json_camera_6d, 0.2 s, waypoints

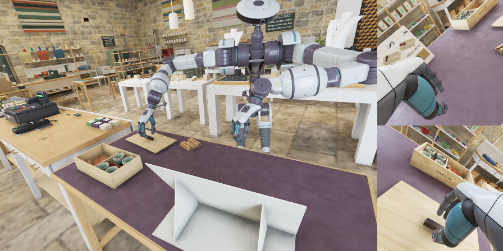R -266 55 1282, 11 92 39, -66 36 -66, 37, tips 21 29 153, 30 87 154, 6 87 155. L 261 57 945, 10 92 39, 80 -31 52, 26, tips 21 -35 153, 30 -81 155, 6 -81 154. Base. Camera 1421, -11 -91 -39
{"right": {"position": [-0.266, 0.055, 1.282], "rotation": [0.741, 0.183, -0.646, -0.662, 0.357, -0.659], "gripper": 0.037, "thumb": [0.021, 0.029, 0.153], "index": [0.030, 0.087, 0.154], "middle": [0.006, 0.087, 0.155]}, "left": {"position": [0.261, 0.057, 0.945], "rotation": [-0.591, -0.258, 0.764, 0.800, -0.307, 0.516], "gripper": 0.026, "thumb": [0.021, -0.035, 0.153], "index": [0.030, -0.081, 0.155], "middle": [0.006, -0.081, 0.154]}, "base": [0.000, 0.000, 0.000]}

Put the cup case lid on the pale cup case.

{"right": {"position": [-0.263, 0.075, 1.290], "rotation": [0.741, 0.183, -0.646, -0.662, 0.356, -0.659], "gripper": 0.037, "thumb": [0.021, 0.029, 0.153], "index": [0.030, 0.087, 0.154], "middle": [0.006, 0.087, 0.154]}, "left": {"position": [0.261, 0.058, 0.946], "rotation": [-0.593, -0.261, 0.762, 0.799, -0.310, 0.515], "gripper": 0.026, "thumb": [0.021, -0.035, 0.153], "index": [0.030, -0.081, 0.155], "middle": [0.006, -0.082, 0.154]}, "base": [0.000, 0.000, -0.001]}
